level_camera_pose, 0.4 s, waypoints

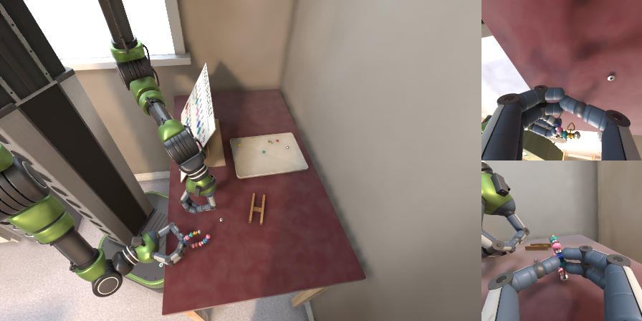R -151 678 241, 99 -13 10, 10 1 -99, 3, tips 0 -11 129, 12 9 130, -12 11 131. L -129 673 341, -21 93 -29, 96 15 -22, 0, tips 0 6 128, 12 -5 130, -12 -4 130. Base. Camera 732, 2 77 64, 100 -2 0
R462669310599487510510501401003t500500500i500500500m500500500 L468668335479593471596515478000t500500500i500500500m500500500 B500500500

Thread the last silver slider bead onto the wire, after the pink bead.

R463669309599487510510501401000t500503499i500498499m500493496 Lt500500499i500500499m500500499 B500500499
